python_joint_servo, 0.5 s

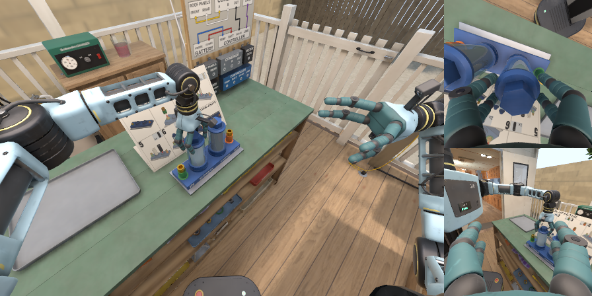R joints 16 42 18 99 -46 103 -148, 391 -264 1235, -9 99 -7, 99 9 6, 112, tips 19 -66 131, 19 66 131, -19 66 131, -19 -66 131. L joints 90 22 -92 75 -89 87 -155, 540 80 1044, 0 -1 -100, -88 48 0, 63, tips 19 39 131, 19 -40 131, -19 -41 131, -19 40 131. Torso joints 790. Base. Camera 132 -4 1486, 65 -2 -76, -3 -100 0
right.servo_j([0.283, 0.730, 0.317, 1.734, -0.801, 1.804, -2.589])
right.gripper.move(0.112)
right.move_thumb(0.019, -0.066, 0.131)
right.move_index(0.019, 0.066, 0.131)
right.move_middle(-0.019, 0.066, 0.131)
right.move_ring(-0.019, -0.066, 0.131)
left.servo_j([1.574, 0.377, -1.614, 1.315, -1.554, 1.525, -2.700])
left.gripper.move(0.063)
left.move_thumb(0.019, 0.039, 0.131)
left.move_index(0.019, -0.040, 0.131)
left.move_middle(-0.019, -0.041, 0.131)
left.move_ring(-0.019, 0.040, 0.131)
torso.move(0.790)
base.move(0.000, 0.000, 0.000)

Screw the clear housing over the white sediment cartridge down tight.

left.servo_j([1.570, 0.377, -1.610, 1.313, -1.554, 1.528, -1.556])
left.gripper.move(0.069)
left.move_thumb(0.018, 0.042, 0.131)
left.move_index(0.019, -0.043, 0.131)
left.move_middle(-0.019, -0.043, 0.131)
left.move_ring(-0.019, 0.043, 0.131)
